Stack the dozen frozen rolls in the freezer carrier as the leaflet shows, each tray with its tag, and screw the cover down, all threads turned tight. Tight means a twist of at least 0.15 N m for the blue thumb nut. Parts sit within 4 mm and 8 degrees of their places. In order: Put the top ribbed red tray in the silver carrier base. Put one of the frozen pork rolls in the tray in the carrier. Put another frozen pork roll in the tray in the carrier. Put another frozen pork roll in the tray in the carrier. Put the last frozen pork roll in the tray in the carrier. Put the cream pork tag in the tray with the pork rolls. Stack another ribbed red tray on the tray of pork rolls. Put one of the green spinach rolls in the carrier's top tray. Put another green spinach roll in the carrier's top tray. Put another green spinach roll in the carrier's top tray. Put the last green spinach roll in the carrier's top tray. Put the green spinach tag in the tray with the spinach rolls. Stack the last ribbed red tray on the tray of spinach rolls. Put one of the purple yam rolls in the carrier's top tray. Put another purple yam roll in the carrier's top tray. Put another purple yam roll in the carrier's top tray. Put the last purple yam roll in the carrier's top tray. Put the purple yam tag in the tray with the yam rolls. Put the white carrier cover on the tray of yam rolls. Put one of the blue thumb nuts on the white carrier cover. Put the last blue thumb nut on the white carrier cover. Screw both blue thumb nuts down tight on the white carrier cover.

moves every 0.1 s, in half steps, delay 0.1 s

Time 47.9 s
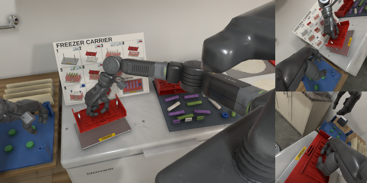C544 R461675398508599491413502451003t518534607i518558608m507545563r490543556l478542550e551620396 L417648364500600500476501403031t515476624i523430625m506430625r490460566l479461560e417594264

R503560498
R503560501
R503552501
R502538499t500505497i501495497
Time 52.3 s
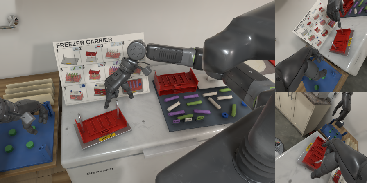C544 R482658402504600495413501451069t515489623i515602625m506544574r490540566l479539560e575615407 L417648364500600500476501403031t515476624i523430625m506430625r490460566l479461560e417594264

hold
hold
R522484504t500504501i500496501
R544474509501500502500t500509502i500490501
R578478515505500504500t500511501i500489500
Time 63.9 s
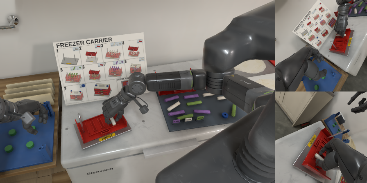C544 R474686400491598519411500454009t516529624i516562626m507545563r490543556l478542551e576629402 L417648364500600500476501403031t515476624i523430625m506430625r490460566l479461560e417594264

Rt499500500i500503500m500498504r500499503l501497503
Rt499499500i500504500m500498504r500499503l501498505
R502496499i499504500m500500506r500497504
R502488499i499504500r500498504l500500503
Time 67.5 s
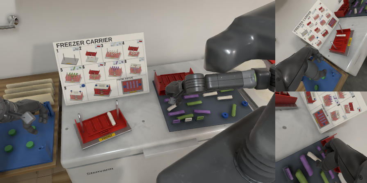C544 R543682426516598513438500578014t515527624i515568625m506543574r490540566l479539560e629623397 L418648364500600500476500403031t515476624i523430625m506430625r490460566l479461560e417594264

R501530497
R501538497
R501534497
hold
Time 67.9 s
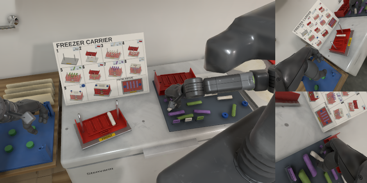C544 R543688426516598513437500578014t515527624i515568625m506543574r490540566l479539560e628624397 L418648364500600500476500403031t515476624i523430625m506430625r490460566l479461560e417594264

R502506499
hold
Rt500501501i500497500
Rt500503501i500495500
Rt500504500i500495500
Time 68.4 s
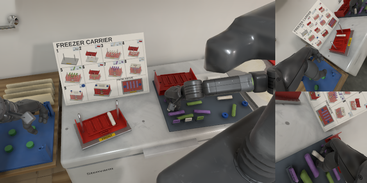C544 R543690426516598513437500578014t515527624i515568625m506543574r490540566l479539560e628625397 L418648364500600500476500403031t515476624i523430625m506430625r490460566l479461560e417594264

Rt499505500i500495500
Rt500506500i501495500
hold
Rt500502499i500496499m500500499
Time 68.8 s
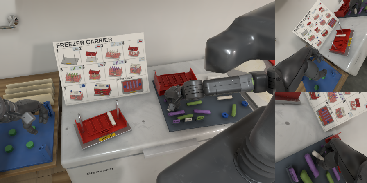C544 R543690426516598513437500578007t515531625i515562626m506544574r490540566l479539560e628625397 L418648364500600500476500403031t515476624i523430625m506430625r490460566l479461560e417594264

Rt501507497i501493497m500500497r500500498l500500498
Rt501508497i501491497r500500497
Rt501510497i501491497m500500497l501500497
Rm500500497r500500497
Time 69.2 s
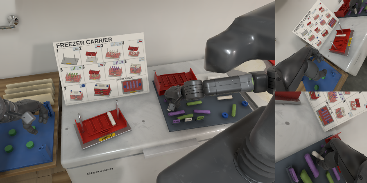C544 R543690426516598513437500578005t515532624i516560625m506544572r490540564l479539558e628625397 L418648364500600500476500403031t515476624i523430625m506430625r490460566l479461560e417594264

Rm500500497r500500497l501501497
Rm500500497
Rm500500497r500500497l500500498
Rm500500497r500500497l500500498
hold
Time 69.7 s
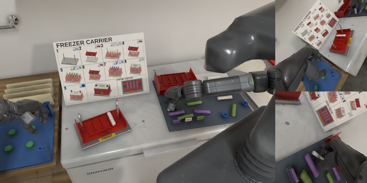C544 R543690426516598513437500578003t515533624i516559625m506544568r490540561l479540555e628625397 L418648364500600500476500403031t515476624i523430625m506430625r490460566l479461560e417594264

Rm500500497r500501497l500501498
hold
R499498498
Rm500501498r499501499l500501499
hold
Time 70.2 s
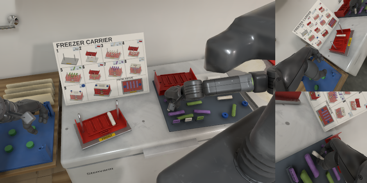C544 R543690426516598513437500578003t515533624i516559625m507544564r490541557l479541552e628625397 L418648364500600500476500403031t515476624i523430625m506430625r490460566l479461560e417594264

hold
R501470497r500502499
R495442496500496500500
R468428488500482500500
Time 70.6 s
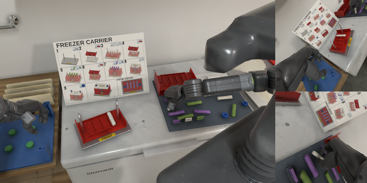C544 R542687426516598513437500578004t515533624i516559625m507545563r490542556l478542551e628625397 L418648364500600500476500403031t515476624i523430625m506430625r490460566l479461560e417594264

R442440478500470500500
R423448472500462500500
R422458473500460500500
R422462473500458500500e452488522
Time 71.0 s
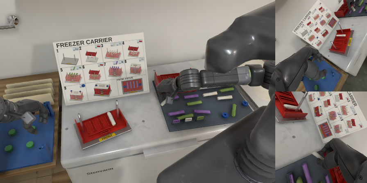C544 R531675422513598516423500563004t515533624i516559625m507545563r490543556l478542551e624622400 L418648364500600500476500403031t515476624i523430625m506430625r490460566l479461560e417594264

R422464473500460500500e448486523
R423464472500460500500
R423464472498460501500
R425462473498460501500
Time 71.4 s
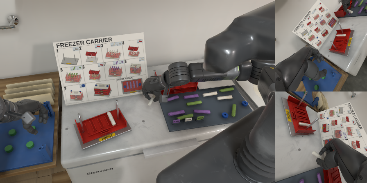C544 R515669417509598519408501539004t515533624i516559625m507545563r490543556l478542551e613620404 L418648364500600500476500403031t515476624i523430625m506430625r490460566l479461560e417594264

R425462473499460503500
R422464473501460502500
R425464473501460502500
R425464473500460500500
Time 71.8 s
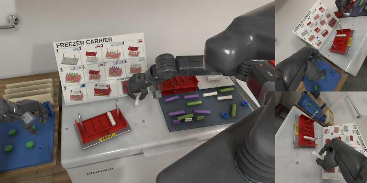C544 R499662412503598521401500513004t515533624i516559625m507545563r490543556l478542551e601618407 L418648364500600500476500403031t515476624i523430625m506430625r490460566l479461560e417594264

R425464473498460501500e431480505
R423464475498460501500e425476502
R425468473501460502500
R425476473501460502500
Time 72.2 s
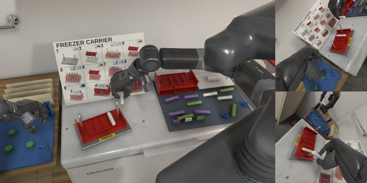C544 R483655407497598520401500485004t515533624i516559625m507545563r490543556l478542551e587614408 L417648364500600500476500403031t515476624i523430625m506430625r490460566l479461560e417594264

R426492475501460502500
R432524478500464500500
R446560481500470500500
R468592488498482501500
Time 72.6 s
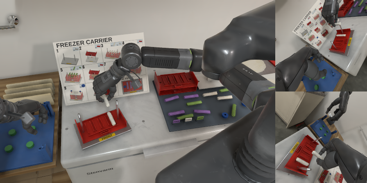C544 R468657402492598519408501460004t515533624i516559625m507545563r490543556l478542551e571614406 L417648364500600500476501403031t515476624i523430625m506430625r490460566l479461560e417594264

R489606495
R502604499
R504590499e500540486
R504566499
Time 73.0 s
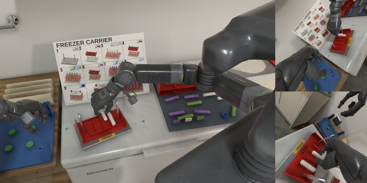C544 R465677401491598518411500455004t515533624i516559625m507545563r490543556l478542551e567625402 L418648364500600500476500403031t515476624i523430625m506430625r490460566l479461560e417594264

R504546499
R502522499
hold
hold
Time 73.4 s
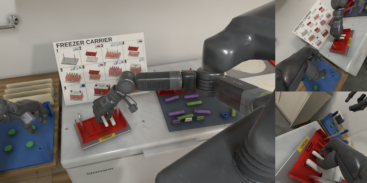C544 R465685401491598518411500455004t515533624i516559625m507545563r490543556l478542551e566629400 L417648364500600500476501403031t515476624i523430625m506430625r490460566l479461560e417594264

hold
hold
hold
R506496501
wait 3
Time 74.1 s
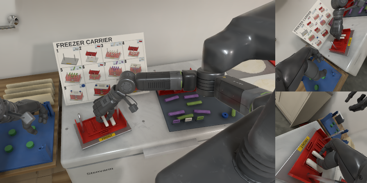C544 R465685401491598518411500455004t515533624i516559625m507545563r490543556l478542551e567629400 L417648364500600500476501403031t515476624i523430625m506430625r490460566l479461560e417594264

R499502498
R498506497t501506499i501494499
Rt500502500i500498500
Rt500499500i500501500
Rt500499500
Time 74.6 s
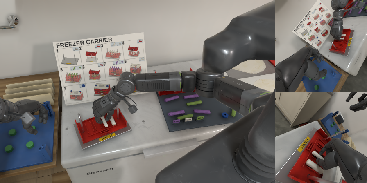C544 R464686401491598518411500455004t515533624i516560625m507545563r490543556l478542551e566630399 L417648364500600500476501403031t515476624i523430625m506430625r490460566l479461560e417594264

Rt500498499i500502499
Rt500498500i500502500
Rt500498500i500502500
hold
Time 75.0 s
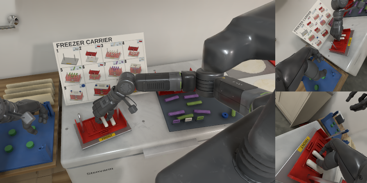C544 R464686401491598518411500455008t515531624i516562625m507545563r490543556l478542551e566629400 L417648364500600500476501403031t515476624i523430625m506430625r490460566l479461560e417594264

Rt500498500i499503500m500500502r500499502l500499503
R502494499t500497500i499504500m500499507r500498506
R502488499m500499505r500498504l501498506
R502462499i500503500
